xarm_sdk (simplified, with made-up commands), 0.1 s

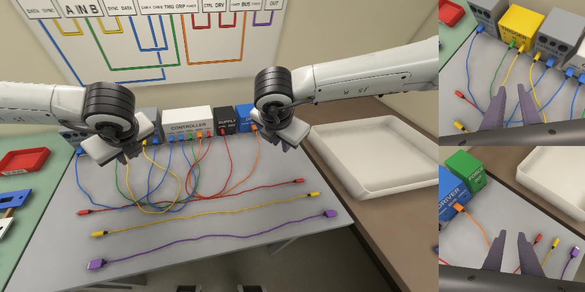R 487 -190 131, 32 -38 -87, -77 -64 0, 25. L 441 262 129, 32 38 -87, 77 -64 0, 25. Base. Head 0 48. Camera 149 0 499, 67 0 -74, 0 -100 0
right.set_servo_cartesian([486.6, -190.1, 131.3, 179.8, -29.9, -49.9])
right.set_gripper_position(165)
left.set_servo_cartesian([441.0, 262.0, 129.3, 179.8, -29.9, 50.1])
left.set_gripper_position(165)
base.move(0.0, 0.0, 0.0)
head.move(0.1, 47.9)

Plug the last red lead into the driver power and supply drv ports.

right.set_servo_cartesian([486.7, -188.5, 131.1, 179.6, -30.0, -49.9])
left.set_servo_cartesian([441.0, 263.5, 129.3, 179.8, -29.9, 50.0])
base.move(-1.5, 0.1, -0.9)
